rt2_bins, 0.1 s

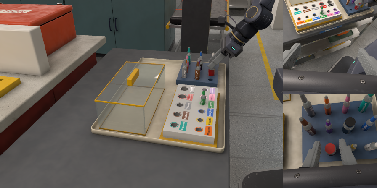R 394 -234 874, 56 -23 -80, -38 -93 0, 35. L 272 217 1081, 44 -61 -66, -77 -63 7, 110. Camera 745 650 1287, -7 -86 -51, -99 11 -4

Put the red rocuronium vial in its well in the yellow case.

0 128 128 123 128 128 128 174 128 128 128 128 128 128 0
